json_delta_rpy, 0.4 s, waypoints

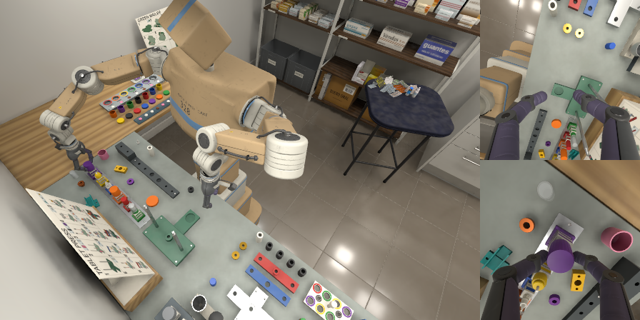R 468 -431 91, -1 0 -100, -87 -49 1, 32, tips 0 -24 146, 0 25 147. L 286 245 301, 1 0 -100, 93 36 1, 37, tips 0 27 146, 0 -27 147. Base. Camera 565 556 1081, -49 -35 -80, -62 78 4

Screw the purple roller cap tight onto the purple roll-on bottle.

{"right": {"position": {"x": 0.5, "y": 0.0, "z": -0.3}, "rotation": {"roll": -0.2, "pitch": -0.2, "yaw": -56.1}, "grip": 0.12, "thumb": {"thumb_x": 0.0, "thumb_y": 19.6, "thumb_z": -7.8}, "index": {"index_x": 0.0, "index_y": -29.9, "index_z": -12.4}}, "left": {"position": {"x": 0.0, "y": -0.4, "z": 0.1}, "thumb": {"thumb_x": 0.0, "thumb_y": -0.6, "thumb_z": -0.1}, "index": {"index_x": 0.0, "index_y": -0.1, "index_z": -0.1}}}
